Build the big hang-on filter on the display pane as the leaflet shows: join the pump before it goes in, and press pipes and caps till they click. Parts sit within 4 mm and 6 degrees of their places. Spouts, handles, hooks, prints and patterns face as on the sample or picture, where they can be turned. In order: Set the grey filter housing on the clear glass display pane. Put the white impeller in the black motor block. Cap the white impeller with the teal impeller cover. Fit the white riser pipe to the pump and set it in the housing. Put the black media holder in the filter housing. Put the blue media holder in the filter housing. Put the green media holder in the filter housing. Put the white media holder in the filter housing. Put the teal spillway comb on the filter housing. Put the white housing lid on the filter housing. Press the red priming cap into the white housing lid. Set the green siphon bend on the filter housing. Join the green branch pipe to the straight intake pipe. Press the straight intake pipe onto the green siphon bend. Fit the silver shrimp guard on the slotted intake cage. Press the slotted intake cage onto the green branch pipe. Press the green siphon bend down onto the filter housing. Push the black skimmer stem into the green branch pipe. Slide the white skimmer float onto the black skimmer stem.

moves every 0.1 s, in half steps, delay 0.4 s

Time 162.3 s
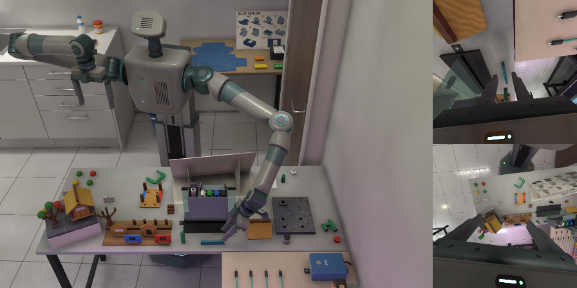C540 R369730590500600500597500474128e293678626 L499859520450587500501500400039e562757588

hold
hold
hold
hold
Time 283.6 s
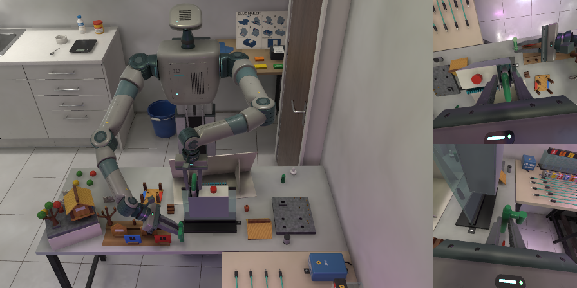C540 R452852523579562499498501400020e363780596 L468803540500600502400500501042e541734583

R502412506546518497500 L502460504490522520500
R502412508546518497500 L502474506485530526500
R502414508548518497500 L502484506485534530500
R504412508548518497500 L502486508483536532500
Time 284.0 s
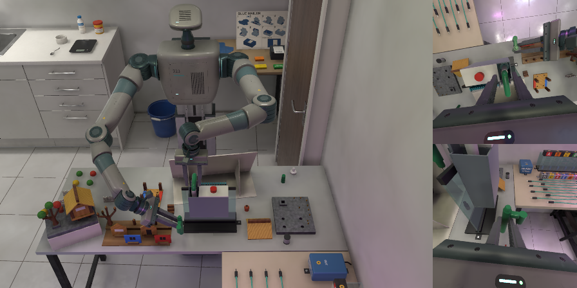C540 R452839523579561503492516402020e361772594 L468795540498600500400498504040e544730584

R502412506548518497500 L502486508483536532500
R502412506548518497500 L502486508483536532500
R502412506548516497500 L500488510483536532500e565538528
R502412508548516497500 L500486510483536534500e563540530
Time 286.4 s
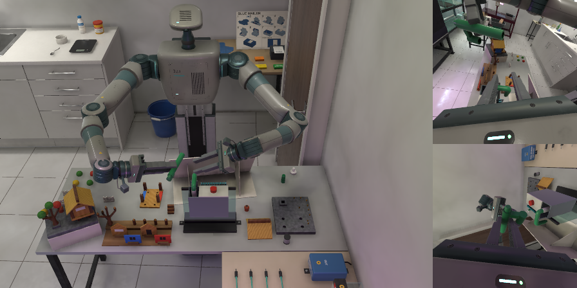C540 R454758526592522533468590529020e366739586 L470780548413548516497464593038e579768604

R486540562552508501500 L508482520483538532500
R486546564552508501500 L510484518483536532500
R486546564550508501500e441532533 L512484518483536532500
R486548564550508501500 L512484520483536532500
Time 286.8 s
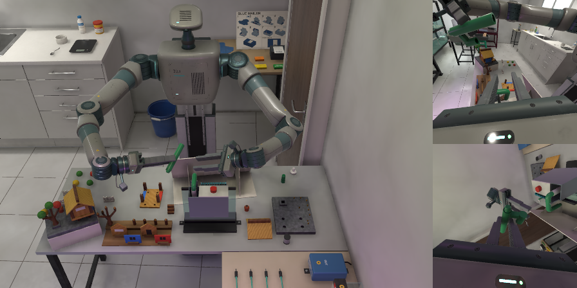C540 R453753530594513532470578554020e359739588 L471778551411534530522474594038e574774603

R486548564550506501500 L511486522485536532500
R486548564550506501500 L507486522485534530500
R488548564552506501500 L501490522487528524500
R488548564552506501500 L493494522490520518500
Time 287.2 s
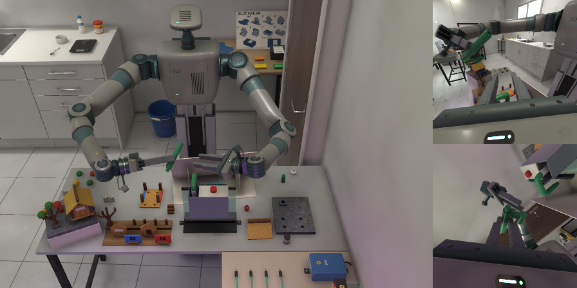C540 R451760539595504530473559576020e347745594 L473776553414522545544489589038e566777599

R488548564552506501500 L491496522494512510500
R488548564550504501500 L490498520
R488548562550504501500 L494498514500504502500
R491548560550504501500
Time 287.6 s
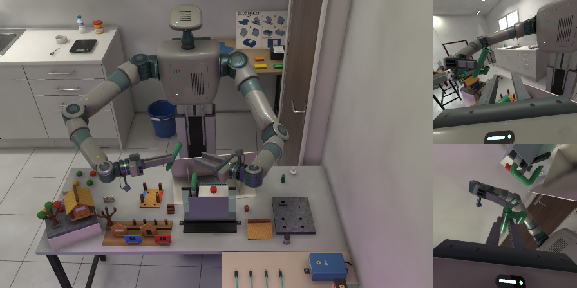C540 R449769550597496526477532592020e336751602 L474774557421512560561506579038e556778595

R497542556552504501500e475520527
R509534548550504501500
R529520539550502501500
R547508527550502501500
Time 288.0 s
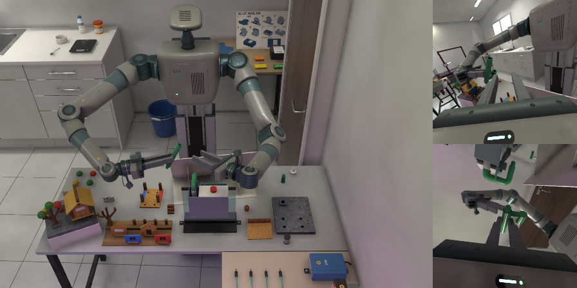C540 R447777560597490521480505598020e329756609 L472774559424511564564509576038e554779595

R560498517548502503500
R562492512544504503500
R554490507534502503500
R540490505524502501500 L500498504
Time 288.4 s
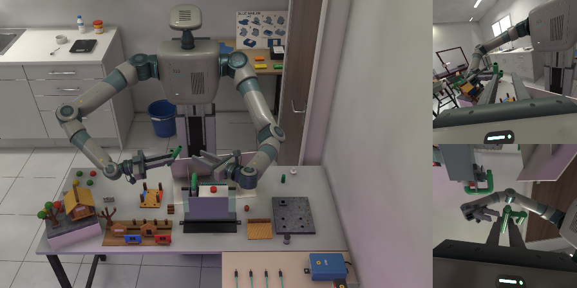C540 R447782566598485516482480596020e326758612 L472774559424510564565509576038e554779595

R524494503514502500500
R512496502
hold
hold
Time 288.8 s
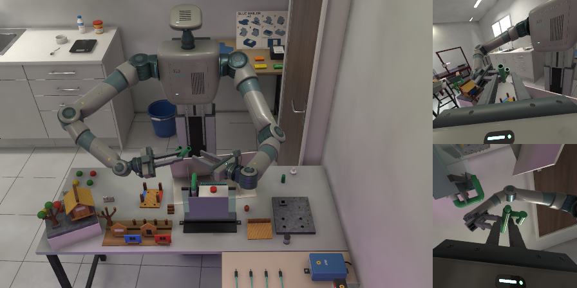C540 R457781568598483510483455588020e329759609 L472774559424510564565509576038e554779595

hold
hold
hold
L492500512498500500500
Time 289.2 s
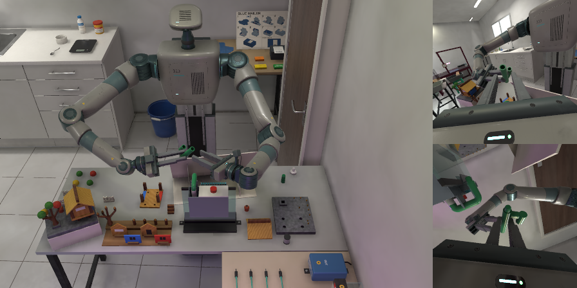C540 R460781568598483509484451586020e330759609 L472774559424510564565509576038e554779595

L480500519
L465502533496498500500
L457502539
L461504535
L471502527
hold
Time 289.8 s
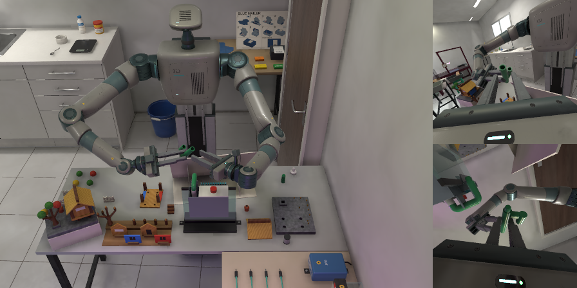C540 R460781568598483509484451586020e330759609 L471774560424511564565509576038e554780596

L494500510
hold
hold
hold
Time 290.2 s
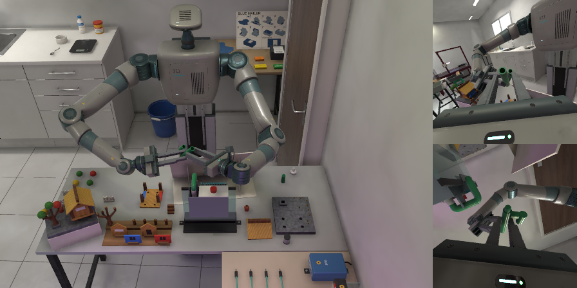C540 R459781569598483509484451586020e330759609 L465775565423512563564510576038e555783597

L500498502500500500462
hold
hold
hold
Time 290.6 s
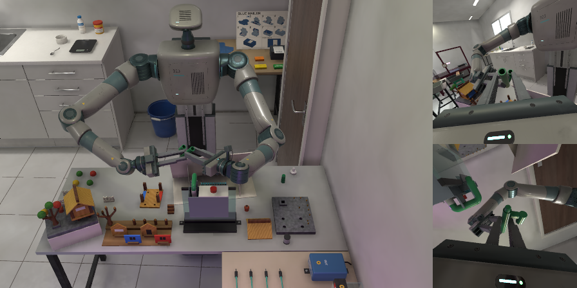C540 R460781568598483508484451586020e330759609 L464775566423512563564510576038e555784598

R500498502500500500513
hold
hold
L502498504
R498498502 L502500504500500498500
